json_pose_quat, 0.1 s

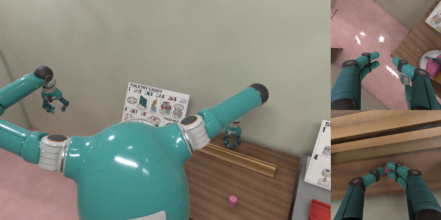R 361 -566 786, 0 -1 -100, 72 69 -1, 3, tips 0 -11 145, 12 9 146, -12 10 146. L 469 325 1097, 33 6 -94, -6 -99 -9, 29, tips 0 23 145, 12 -22 146, -12 -22 147. Base. Camera -653 -24 1753, 83 -14 -55, -18 -98 -3
{"right": {"position": [0.361, -0.566, 0.786], "rotation": [0.001, 0.394, 0.919, -0.003], "gripper": 0.003, "thumb": [0.000, -0.011, 0.145], "index": [0.012, 0.009, 0.146], "middle": [-0.012, 0.010, 0.146]}, "left": {"position": [0.469, 0.325, 1.097], "rotation": [0.037, -0.984, 0.039, -0.168], "gripper": 0.029, "thumb": [0.000, 0.023, 0.145], "index": [0.012, -0.022, 0.146], "middle": [-0.012, -0.022, 0.147]}, "base": [0.000, 0.000, 0.000]}

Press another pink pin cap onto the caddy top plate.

{"right": {"position": [0.365, -0.555, 0.826], "rotation": [0.039, 0.396, 0.917, -0.018], "gripper": 0.000, "thumb": [0.000, 0.002, 0.139], "index": [0.012, -0.001, 0.142], "middle": [-0.012, 0.000, 0.142]}, "left": {"position": [0.468, 0.326, 1.097], "thumb": [0.000, 0.024, 0.145], "middle": [-0.012, -0.022, 0.146]}}
